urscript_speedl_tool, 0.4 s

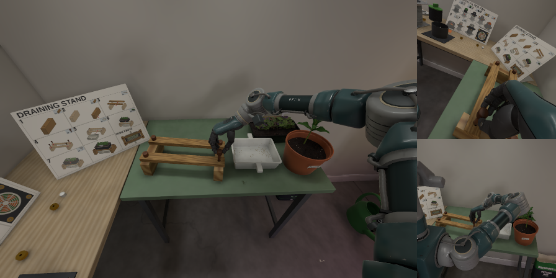R 45 453 421, -10 96 -24, -99 -8 9, 13, tips 14 34 124, 21 64 125, 4 59 124, -13 57 122, -27 58 109. Base. Head -3 43. Camera 603, 0 68 73, 100 0 0

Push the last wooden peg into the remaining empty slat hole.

speedl(in_tool([-0.002, -0.001, 0.021, 0.00, 0.00, 0.00]), a=5)
rq_move(255)
set_thumb([0.000, 0.000, 0.000])
set_index([0.000, 0.000, 0.000])
set_middle([0.000, 0.000, 0.000])
set_ring([0.000, 0.000, 0.000])
set_little([0.000, 0.000, 0.000])
set_base([0.000, 0.000, 0.000])
set_head([0.00, 0.00])
